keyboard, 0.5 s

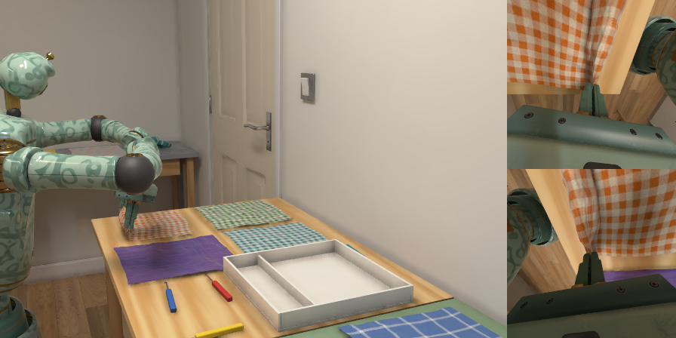R -358 472 1457, -23 97 -10, 92 25 31, 2. L -422 474 1659, -23 97 -10, -92 -25 -31, 2. Base. Camera 521, 0 21 98, 100 1 0

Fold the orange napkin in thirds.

R> d21 r3 w6 k5 j11 z2 L> d20 r3 w7 k4 j11 z2
